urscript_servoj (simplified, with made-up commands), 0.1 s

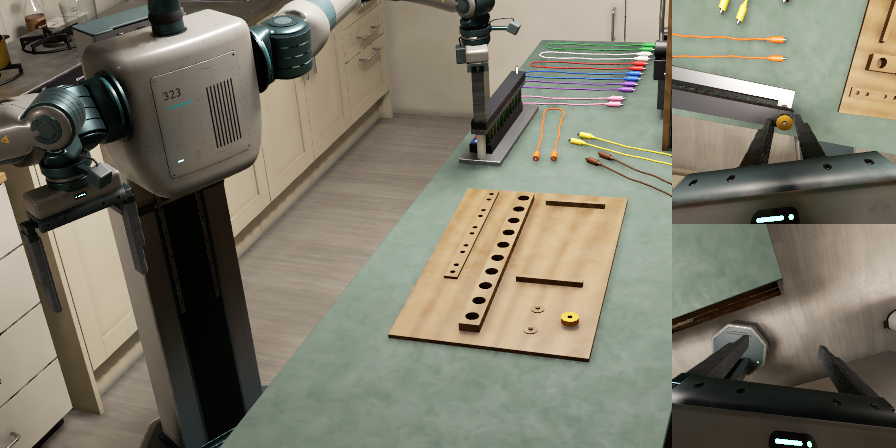R joints 125 70 -107 121 109 -98 51, 456 -392 268, 0 0 -100, 0 -100 0, 128. L joints 84 124 -86 122 -88 87 -135, 195 657 126, 0 0 -100, 73 -69 0, 39. Torso joints 702. Base. Camera 1667 -800 960, -73 50 -47, 61 78 -11
right: servoj([2.1821, 1.2174, -1.8640, 2.1119, 1.8945, -1.7075, 0.8869])
right: rq_move(0)
left: servoj([1.4620, 2.1635, -1.5049, 2.1272, -1.5300, 1.5174, -2.3616])
left: rq_move(177)
set_torso([0.702])
set_base([0.000, 0.000, 0.0000])

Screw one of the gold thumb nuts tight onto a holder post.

right: servoj([2.1774, 1.2194, -1.8668, 2.1157, 1.8891, -1.7019, 0.8871])
left: servoj([1.4582, 2.1624, -1.5144, 2.1266, -1.5351, 1.5045, -1.6982])
set_torso([0.705])
